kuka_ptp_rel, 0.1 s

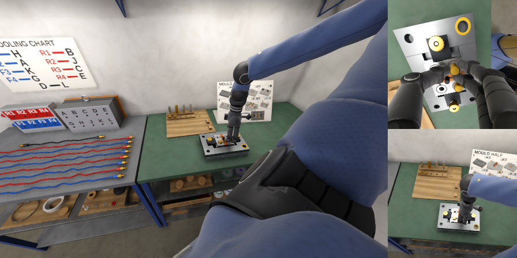R joints 14 123 -34 136 -56 14 -5, 360 -585 87, -5 5 -100, -65 75 7, 7, tips 0 -15 175, 15 17 177, -15 11 176. Torso joints 663. Base. Head -44 40. Camera 114 -68 608, 55 -52 -65, -69 -72 0

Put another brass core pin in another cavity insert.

PTP_REL {A1 -0.07, A2 -0.10, A3 0.03, A4 0.03, A5 0.00, A6 -0.12, A7 0.06}
GRIP(0.0)
SET_index({index_x 0.0, index_y -0.9, index_z -0.5})
